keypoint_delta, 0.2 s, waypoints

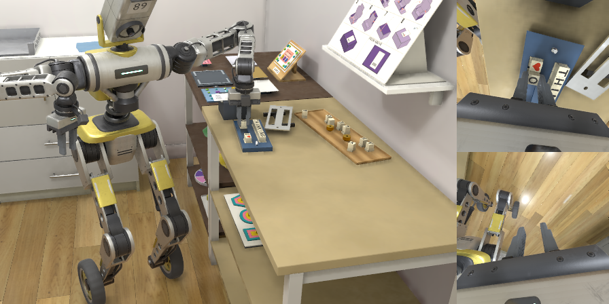R -473 689 1419, -11 99 7, -49 0 -87, 30. L 63 749 1779, 0 100 0, 99 0 12, 19. Base. Camera 792, 0 44 90, 100 -1 0

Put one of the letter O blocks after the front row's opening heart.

L500507501491500499508500501 B500500500
